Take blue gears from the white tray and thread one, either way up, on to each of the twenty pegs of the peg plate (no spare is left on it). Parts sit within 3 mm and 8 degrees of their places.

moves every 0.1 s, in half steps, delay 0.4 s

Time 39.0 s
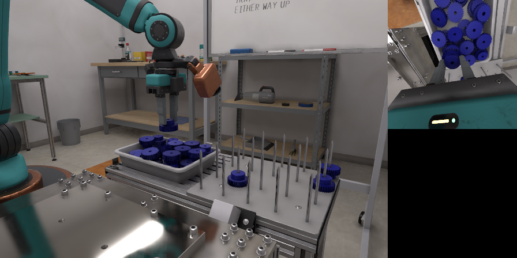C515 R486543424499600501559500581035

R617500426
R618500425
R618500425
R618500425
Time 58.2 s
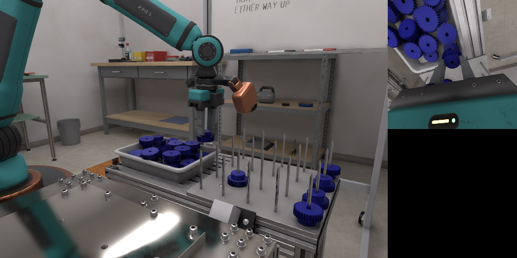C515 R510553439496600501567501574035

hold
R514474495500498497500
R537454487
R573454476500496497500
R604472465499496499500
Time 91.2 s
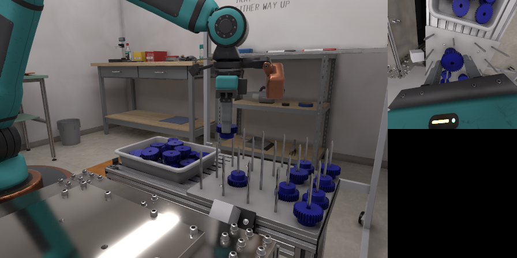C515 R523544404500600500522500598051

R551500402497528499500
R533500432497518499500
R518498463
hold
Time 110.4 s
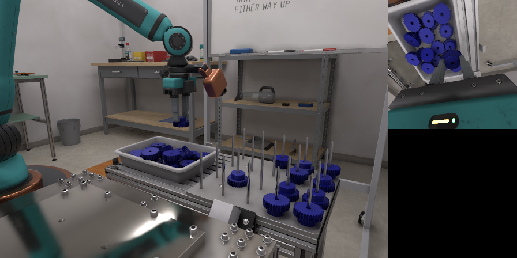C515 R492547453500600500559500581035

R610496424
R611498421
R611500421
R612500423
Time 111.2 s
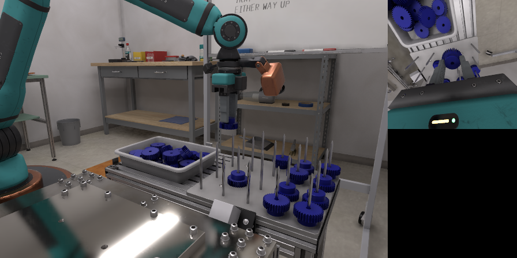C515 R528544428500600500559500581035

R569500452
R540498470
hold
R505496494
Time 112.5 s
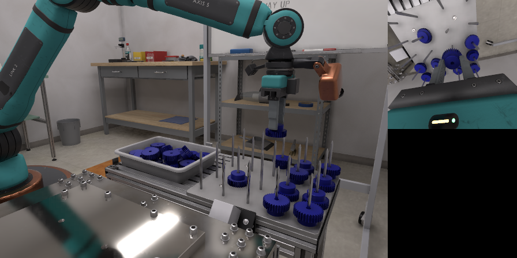C515 R553544411500600500559500581035

R498550501
R498568501
R498584501
R498590501
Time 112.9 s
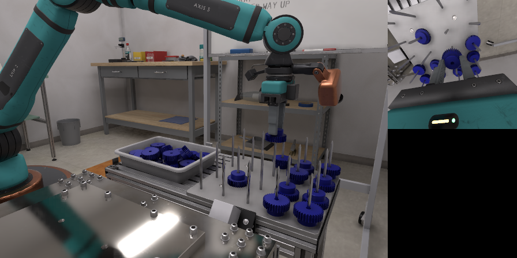C515 R553548411500600500559500581035

R498586501
R498564501
R498546501500500500514
R498526501500500500509
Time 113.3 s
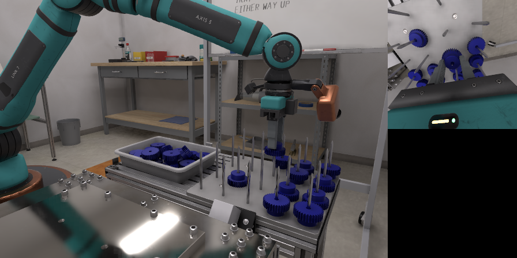C515 R553558411500600500559500581035

hold
hold
hold
hold
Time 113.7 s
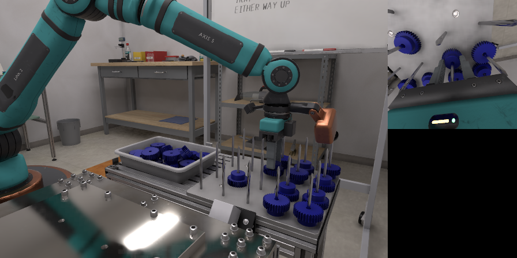C515 R553571411500600500559500581037

R499468498
R499436498
R497396500
R492378503
R471386511500494500500
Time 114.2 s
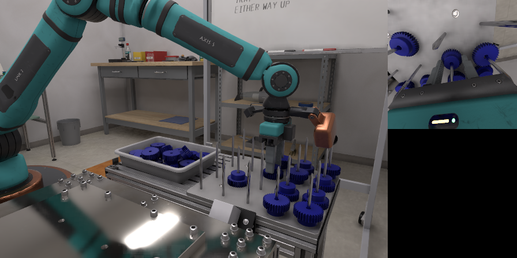C515 R553573411500600500559500581044

R448406521500486500515
R422440529500472500500
R409466533500462500500
R400484537500454500500
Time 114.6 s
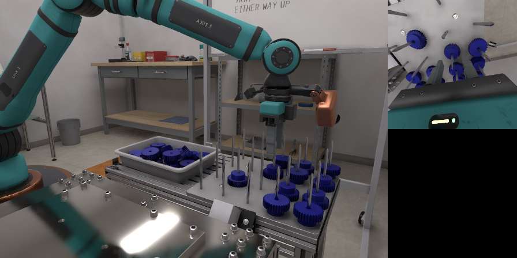C515 R553557411500600500559500581044

R398494538500452500500
R399496538500452500500
R399498538501452502500
R399500539502452501500
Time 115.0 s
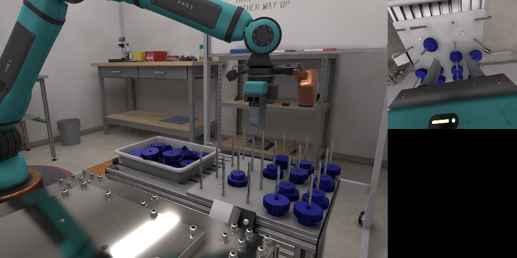C515 R541548416500600500545500589059

R398504539502452502500
R399508540500452500500
R399510539500452500500
R401514537500452500500
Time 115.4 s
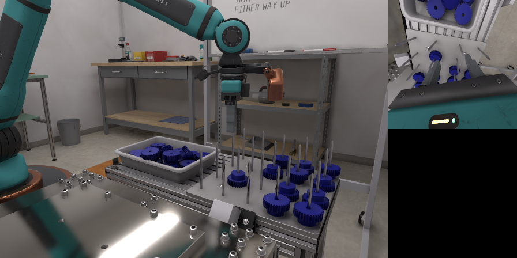C515 R524547422500600499519500598059

R402516536500454500500
R411516533500462500500
R425512528502474500500
R452506519502486501500
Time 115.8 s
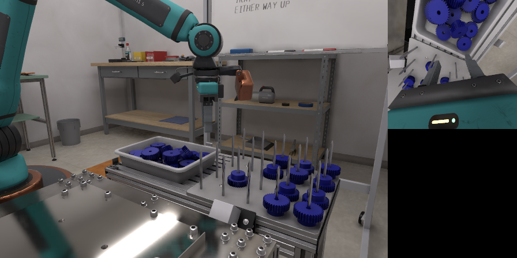C515 R508549429501600500491500600059

hold
R491500503
hold
R498498499
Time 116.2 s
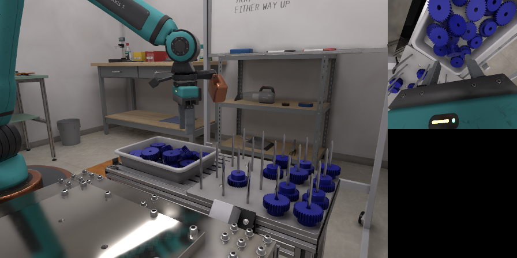C515 R494552434501600500471500596059

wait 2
R480496491503500499500
R460496481506500496500
R434494470511500493500
R418492462514500490500
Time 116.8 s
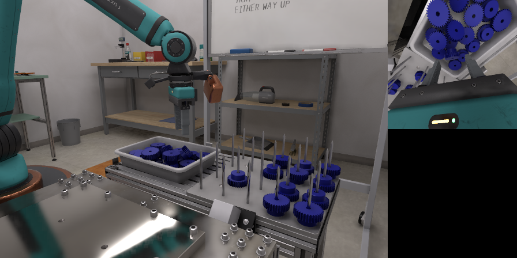C515 R492552435501600500469500595059

R409492458517500489500
R411492457515500488500
R424494463512500492500
R442496472
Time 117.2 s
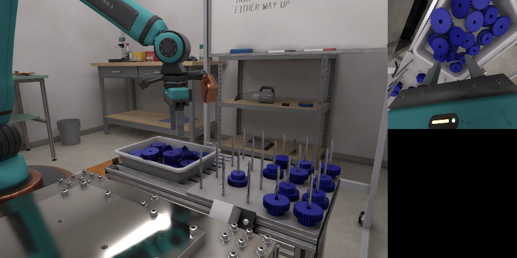C515 R487552432502600503469498595059

R464496483
hold
hold
hold
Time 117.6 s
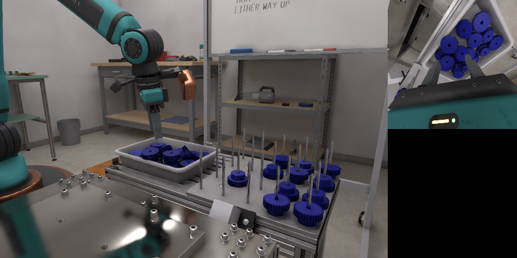C515 R473551426509599512469491595059

hold
hold
hold
R500526504
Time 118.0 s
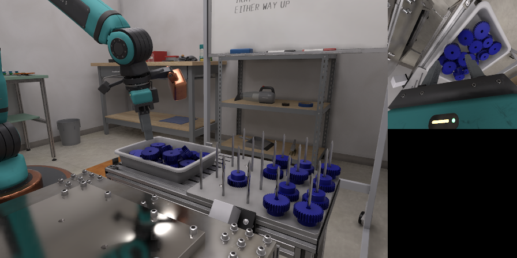C515 R469551423509599513469490595059

R503552508
R504568511
R504564511
R502552510
R502538505
R501524503
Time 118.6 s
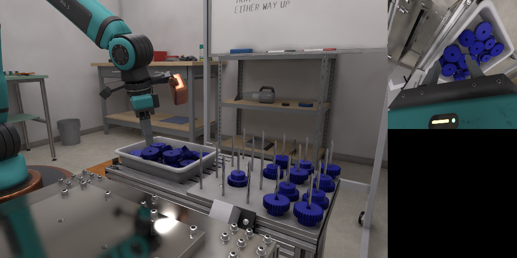C515 R469556424509599513469490595059

hold
hold
R497498501500500500484
hold
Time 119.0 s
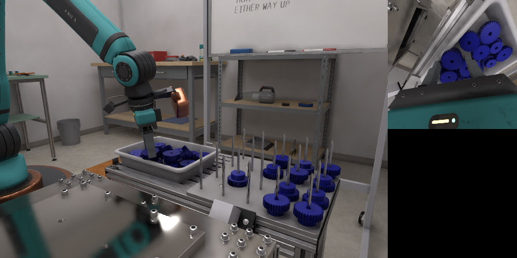C515 R470565425509599513469490595059

hold
hold
R500494500
R500478500
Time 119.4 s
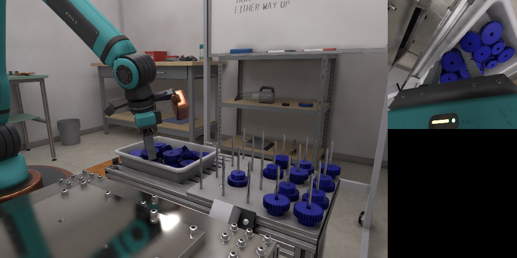C515 R470566425509599513469490595051

R500456500500500500490
R500430500500504500500
R503414497499508502500
R514416493498514504500
R524430488499518504500
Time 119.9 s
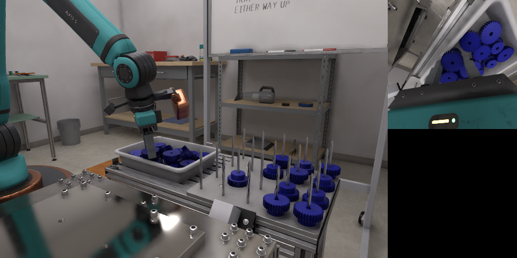C515 R470564425509599513469490595051

R523456489
R515478492
R505490497498504499500
hold
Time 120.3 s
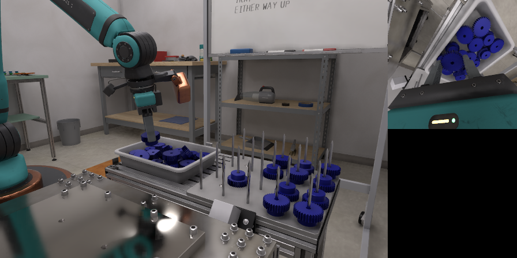C515 R471552425508599512474491596050

hold
hold
R524488488499510502500
R553478474499522504500
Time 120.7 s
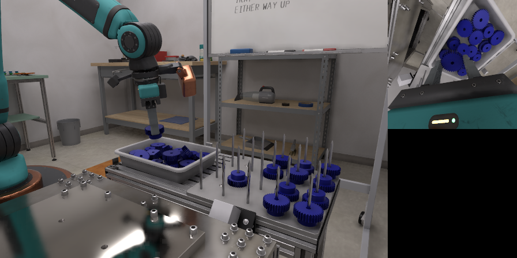C515 R474548423508599511479491597050

R588474458498534506500
R611476448497542505500
R623484442495546505500
R628490440495548506500
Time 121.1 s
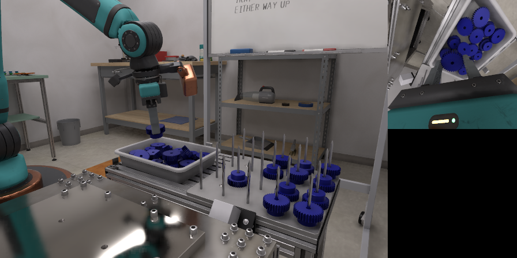C515 R476547423508599510482491598050

R629496439496548506500
R631500439494550506500
R631500438495550507500
R630502439495550507500
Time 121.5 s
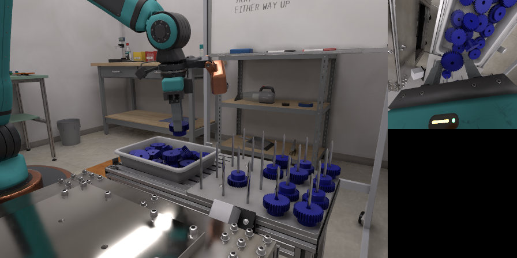C515 R494544414506600507506492600050

R628500440495548506500
R623502441494546507500
R607500450495536504500
R584500461497524502500
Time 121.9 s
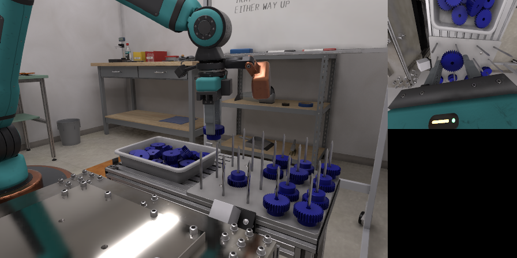C515 R516544404503600504534496594050

R551498476
hold
hold
hold
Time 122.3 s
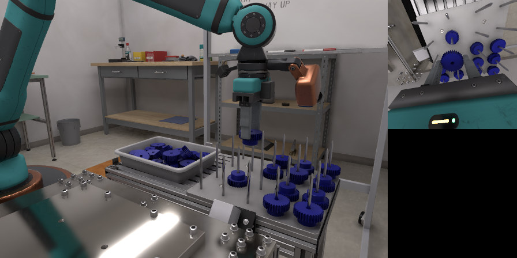C515 R535545395500600501556499583050

hold
hold
hold
hold
R498506501500502500500
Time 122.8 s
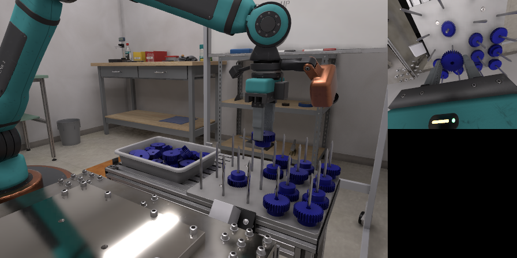C515 R540545392500600500559500581050

R500516503
R500526503
R498530501
R498540501
R498552501
R498572501
R498586501
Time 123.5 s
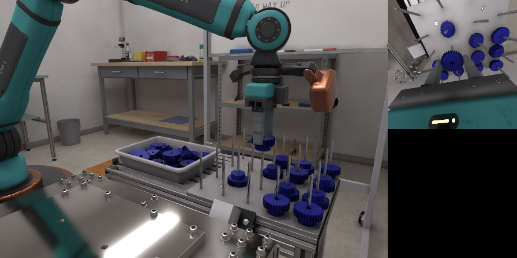C515 R540548393500600500559500580050

R498588501
R498582501
R498562501
R498544501500500500514
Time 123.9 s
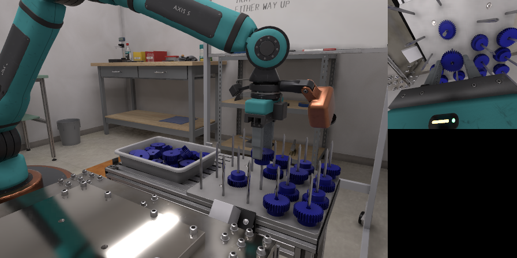C515 R540557393500600500559500580050

R498522501500500500508
R498508501
hold
hold
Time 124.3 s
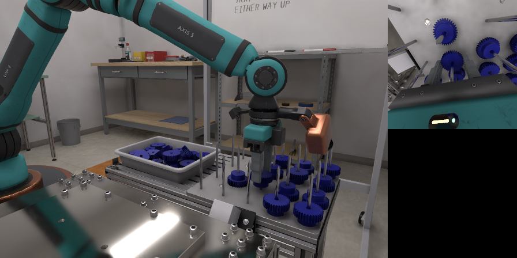C515 R540571393500600500559500580050

hold
R499466498
R499432498
R498392501
R491374504
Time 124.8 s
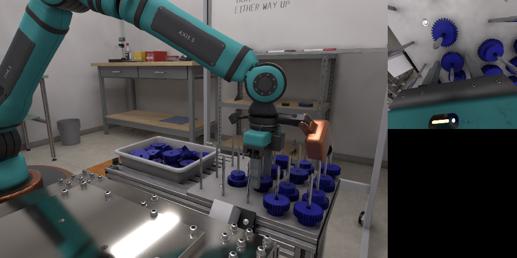C515 R540573393500600500559500581058

R464384522
R431408538
R400444556
R383470567
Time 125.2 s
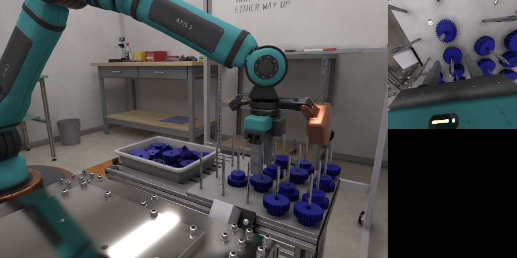C515 R540562393500600500559500580058

R374488572
R371496575
R371502575
R372506572
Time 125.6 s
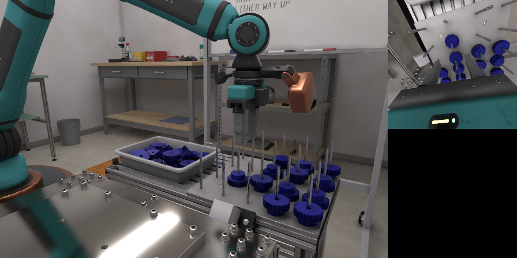C515 R529548399500600500559500581058

R373514571
R379520569
R395520560
R417518546
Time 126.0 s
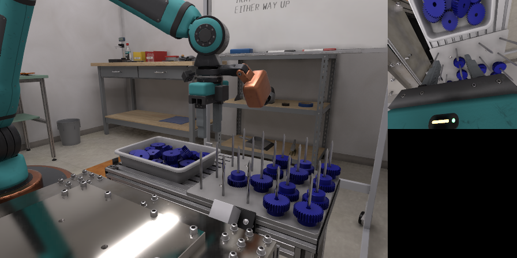C515 R508548411500600500559500581058

R448510528
hold
hold
hold
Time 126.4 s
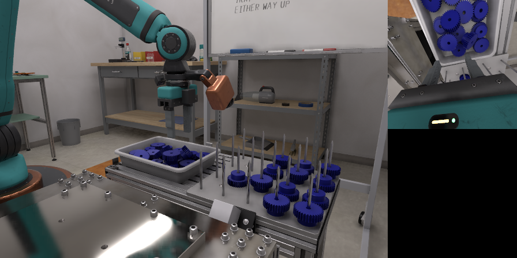C515 R489551422501600500559500581058

hold
hold
hold
R498504501500514500500
R498512501500530500500
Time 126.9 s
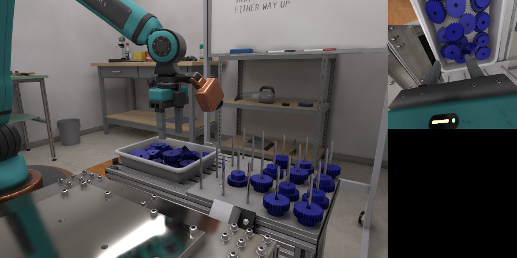C515 R485552424500600500559500581058

R498518501500542500500
R498520501500546500500
R499520501500548500500
R499520501500548500500
R500522500500544500500
R500524500500538500500
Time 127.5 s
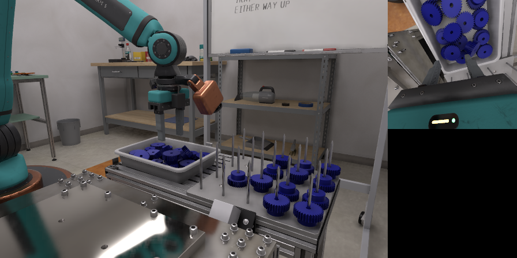C515 R485554424500600500569500572058

R498532499500526500500
R497540501
R497540501
R497536501
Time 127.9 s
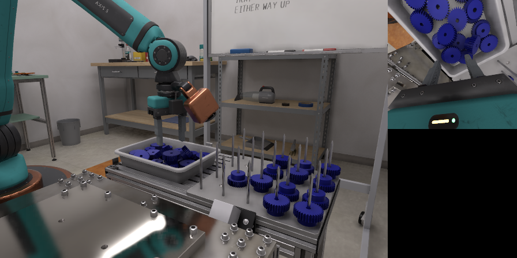C515 R485558424500600500586500551058

R498522499
hold
hold
R499498502500500500484
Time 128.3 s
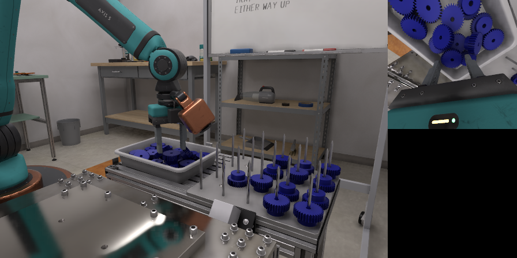C515 R485564424500600500591500541058

hold
hold
hold
R498494499
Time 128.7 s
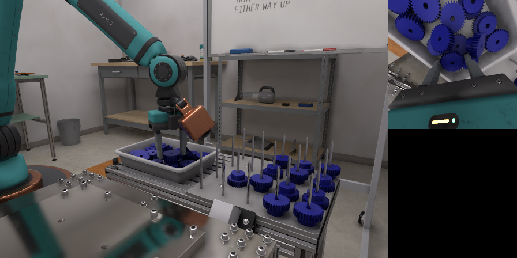C515 R485567424500600500591500541058

R498478499
R498458499
R500434500
R501418498498496499500
R505416493500492500500
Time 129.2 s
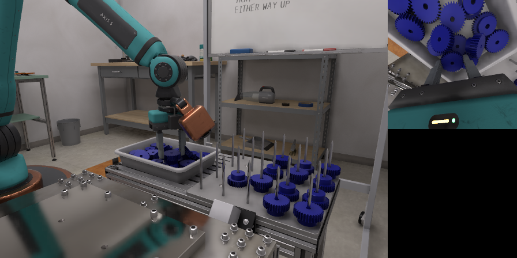C515 R485567424500600500591500541050

R509426489500490500500
R510450489500492500500
R505474494
hold
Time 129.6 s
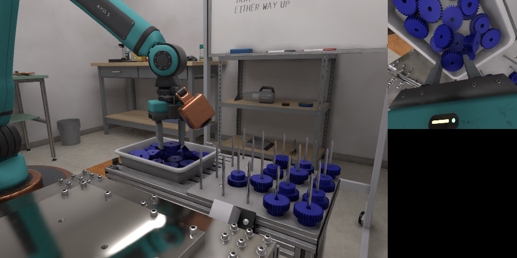C515 R485559424500600500591500541050

hold
hold
R513482484500494500500
R528470467500488500500
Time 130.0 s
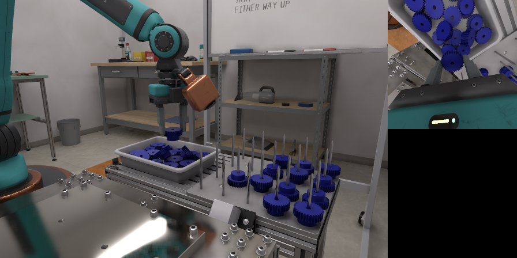C515 R486549423500600500589500545050

R551464441500480500500
R568470425500476500500
R581480413501474498500
R584490409500474500500
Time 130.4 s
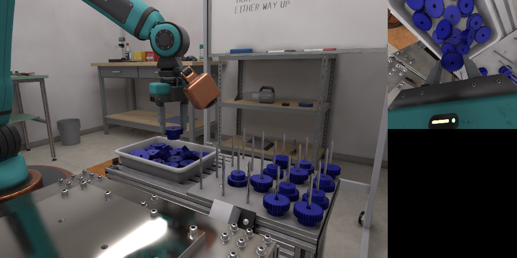C515 R487548422500600500588500547050

R584496405498472499500
R585498406498472499500
R587500405500472497500
R585500407500472497500
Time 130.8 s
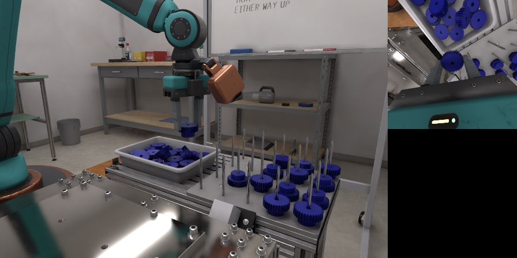C515 R499544409500600500581500558050

R583502408499472499500
R579500412499474499500
R568500426500480500500
R553500441
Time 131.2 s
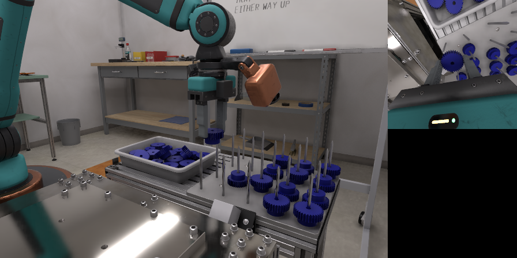C515 R513544394500600500571500571050

R531498466
R515498484499498498500
hold
hold
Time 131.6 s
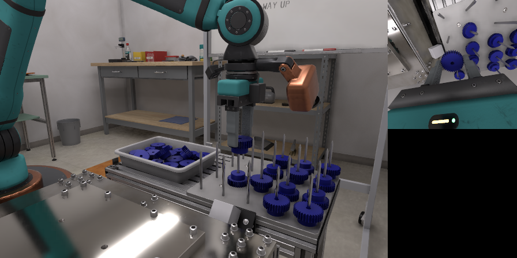C515 R526544380500600501560500580050

hold
hold
hold
R498496501
hold
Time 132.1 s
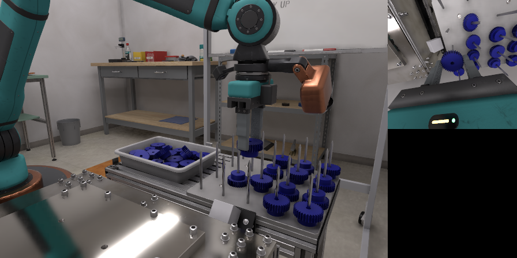C515 R529545377500600500559500581050

R500496503
hold
R500496503
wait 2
R498506504
R498518504
R500526503
R500530503
R500538503
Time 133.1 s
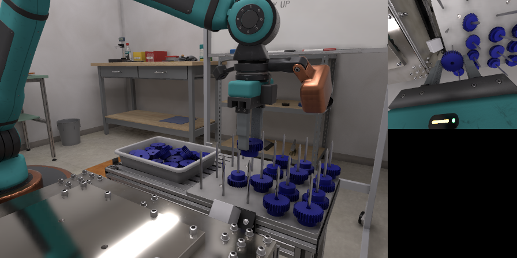C515 R529544377500600500559500581050

R500550503
R500570503
R500586503
R498592501
